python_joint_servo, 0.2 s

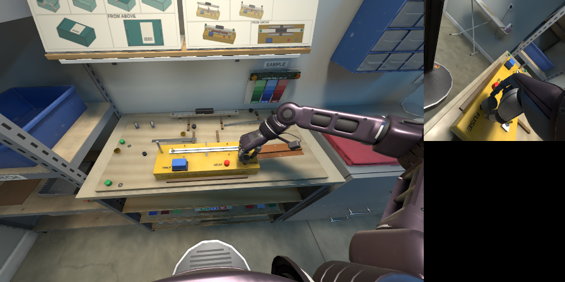R joints 97 61 -107 110 121 -56 -59, 413 -154 116, 0 0 -100, -8 100 0, 17, tips 10 19 105, 16 60 106, 5 37 59, -8 35 52, -18 34 47. Torso joints 684. Base. Camera 129 -8 542, 66 -4 -75, -7 -100 0
arm.servo_j([1.688, 1.071, -1.865, 1.926, 2.106, -0.970, -1.023])
arm.gripper.move(0.017)
arm.move_thumb(0.010, 0.019, 0.105)
arm.move_index(0.016, 0.060, 0.106)
arm.move_middle(0.005, 0.037, 0.059)
arm.move_ring(-0.008, 0.035, 0.052)
arm.move_little(-0.018, 0.034, 0.047)
torso.move(0.684)
base.move(0.000, 0.000, 0.000)

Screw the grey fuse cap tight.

arm.gripper.move(0.008)
arm.move_thumb(-0.003, 0.026, 0.105)
arm.move_index(0.029, 0.053, 0.106)
arm.move_ring(-0.008, 0.035, 0.053)
